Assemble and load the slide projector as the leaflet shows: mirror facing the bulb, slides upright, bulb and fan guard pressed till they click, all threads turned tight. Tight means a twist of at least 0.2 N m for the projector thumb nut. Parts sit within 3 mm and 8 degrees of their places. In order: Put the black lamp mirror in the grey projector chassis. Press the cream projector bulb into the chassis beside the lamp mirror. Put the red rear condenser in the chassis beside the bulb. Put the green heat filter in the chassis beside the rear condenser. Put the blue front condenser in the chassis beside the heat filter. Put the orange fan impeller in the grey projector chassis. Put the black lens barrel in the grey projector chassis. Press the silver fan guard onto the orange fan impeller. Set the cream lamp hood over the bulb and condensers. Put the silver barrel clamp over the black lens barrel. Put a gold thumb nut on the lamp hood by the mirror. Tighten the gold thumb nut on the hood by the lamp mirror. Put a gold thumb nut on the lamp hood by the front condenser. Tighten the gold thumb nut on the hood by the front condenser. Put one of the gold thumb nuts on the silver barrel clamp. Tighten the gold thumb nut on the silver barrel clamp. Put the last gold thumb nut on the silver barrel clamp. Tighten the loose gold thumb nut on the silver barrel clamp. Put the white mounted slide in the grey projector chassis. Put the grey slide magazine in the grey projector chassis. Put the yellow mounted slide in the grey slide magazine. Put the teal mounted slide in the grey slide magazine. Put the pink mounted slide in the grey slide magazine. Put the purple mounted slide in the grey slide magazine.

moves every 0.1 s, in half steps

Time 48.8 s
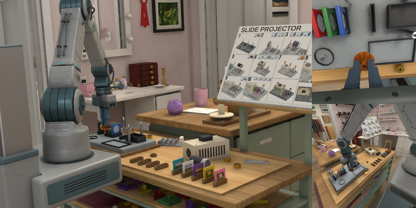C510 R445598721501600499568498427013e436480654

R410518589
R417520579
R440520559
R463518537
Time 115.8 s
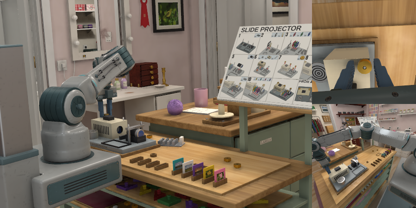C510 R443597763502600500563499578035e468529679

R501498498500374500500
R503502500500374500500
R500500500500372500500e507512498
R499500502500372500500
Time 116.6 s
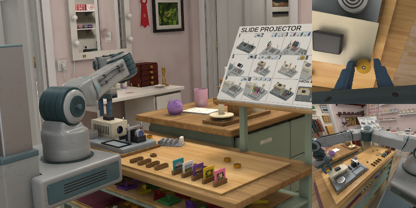C510 R443597763501600500410501544035e471535680

R500500500500422500500e503510500
hold
hold
hold
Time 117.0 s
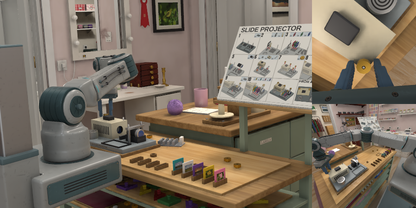C510 R443597763501600500401501511035e471536680

hold
R500500500500500500500
R500500500500526500465
R500500500500572500500
R500500500500610500500e498492499
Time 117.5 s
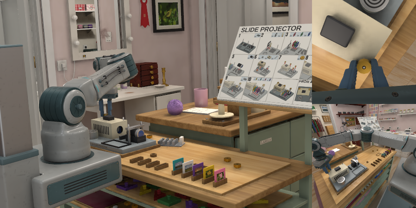C510 R444598763501600500406501533025e471535680

R500500500500624500500
R500500500500626500500
R500500500500626500500e496488499
R500500500500626500500
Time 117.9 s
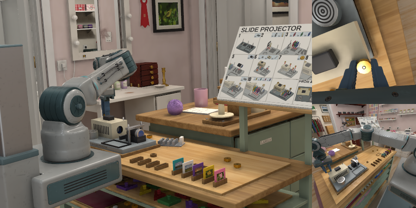C510 R443598763501600500465501594025e470533680

R500500500500624500500e494490500
R500500500500624500500
R500500500500626500500e494488498
R500500500500626500500
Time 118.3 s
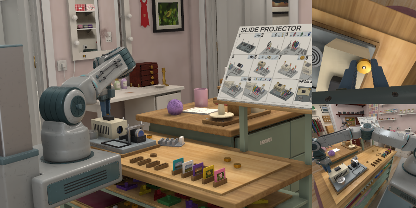C510 R444598764502600500550499586025e469530679

R498500499500626500500e492490504
R498500499500626500500
R498498499500624500500
R500498500500624500500e489486501
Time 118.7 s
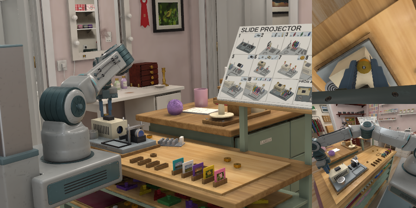C510 R444597764502600500599498516025e467527679

R500498500499626502500
R500498500499626502500
R498498499500626500500e490486499
R500498500500626500500
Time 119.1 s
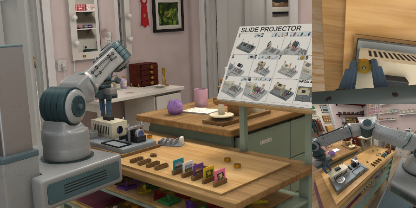C510 R444597764502600500575499433025e465524679

R500498500500624500500
R499498502500624500500e487486500
R497498500500626500500
R497498500500626500500
